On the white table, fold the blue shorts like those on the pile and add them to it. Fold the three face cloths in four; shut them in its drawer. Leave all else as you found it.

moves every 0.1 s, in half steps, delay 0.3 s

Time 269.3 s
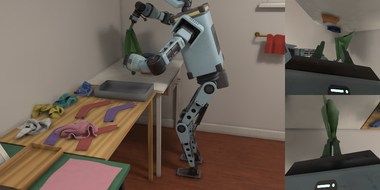C521 R471583863457590498507501400007e552565905 L485630776521527594402500522049e519608662

R528480476503474497500e505486503 L504494505508500498500
R528484476504474499500e505486503 L502494506506498500500
R526488477506476498500 L502496506506498500500
R527490479506478498500 L504496507506498498500
R524490477506476498500 L502496506506498498500
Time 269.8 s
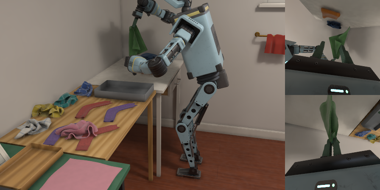C521 R479577856462592489532501405007e553561905 L486628778519520596402500520049e521611663

R524490477506478500500 L502496506506498498500
R524492476506478500500 L502498508506500498500
R522494478506478498500 L502496508506500500500
R522494478506480498500 L502498506
R520494479506482498500 L504498505504498499500
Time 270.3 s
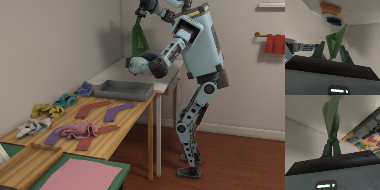C521 R485574850465593486551507414007e552560905 L487627780518514597402500518049e522613664

R520496479506482498500 L504498505506498498500
R520498479506482500500 L502498506
R519498481504482501500 L500496506504498499500
R517498482504484499500 L502498506
R514500485504486499500 L502500506504500501500
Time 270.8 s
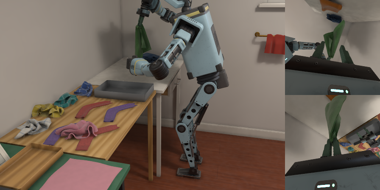C521 R491573844469594486566511426007e551559903 L487626781517510598401500517049e523615665

R510500491
R503500497 L500500500
hold
hold
hold
